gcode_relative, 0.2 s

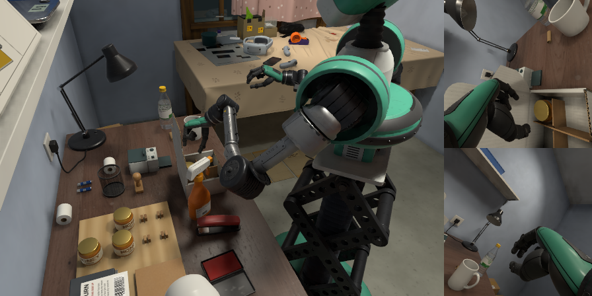R 467 -286 265, 75 34 -57, 51 24 82, 13, tips 15 33 124, 24 61 125, 7 61 125, -10 40 66, -22 39 59. L 513 111 152, 7 38 -92, -100 4 -6, 36, tips 15 -12 124, 15 -82 125, 6 -44 71, -10 -41 61, -22 -40 56. Base. Camera -51 871 821, 40 -70 -58, -87 -50 0

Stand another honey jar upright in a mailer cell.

T1 G91 G1 X0.0 Y0.0 Z0.0 A0.0 B0.0 C0.0 S13.4
T2 G91 G1 X-11.4 Y-0.5 Z46.5 A-2.6 B0.1 C-2.4 S35.9
T2 M100 (ring) 0.1 0.1 1.3
T2 M100 (little) 0.5 0.8 1.1
